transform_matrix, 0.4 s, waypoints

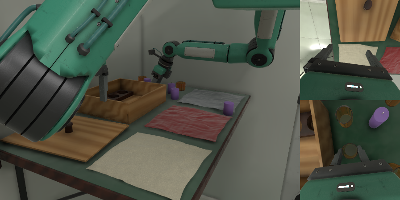R 580 -367 37, 42 6 -91, 15 -99 0, 49. L 407 216 151, 0 0 -100, 0 -100 0, 110. Base. Camera -95 666 371, 53 -79 -31, -83 -56 1
right matrix: 0.897 0.149 0.417 0.580 0.134 -0.989 0.064 -0.367 0.422 -0.001 -0.907 0.037; gripper: 0.049
left matrix: 1.000 0.000 -0.002 0.407 0.000 -1.000 -0.001 0.216 -0.002 0.001 -1.000 0.151; gripper: 0.110
base: 0.000 0.000 0.000

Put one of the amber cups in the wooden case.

right matrix: 0.897 0.148 0.417 0.581 0.134 -0.989 0.064 -0.367 0.422 -0.001 -0.906 0.065; gripper: 0.047
left matrix: 1.000 0.000 -0.001 0.407 0.000 -1.000 -0.001 0.216 -0.001 0.001 -1.000 0.151
